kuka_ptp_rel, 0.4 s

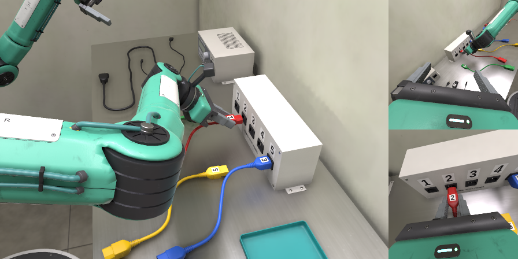R joints 73 14 -98 84 -158 75 95, 731 -17 61, 76 -12 -64, -15 -99 1, 25. L joints 13 33 16 122 -100 78 -54, 555 300 281, 61 -71 -36, -78 -45 -44, 110. Torso joints 701. Camera 412 -621 581, 27 73 -63, 93 -37 -2

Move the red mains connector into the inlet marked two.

R: PTP_REL {A1 -0.14, A2 -0.28, A3 0.03, A4 -0.87, A5 -0.04, A6 -0.53, A7 -0.21}
R: GRIP(0.1)
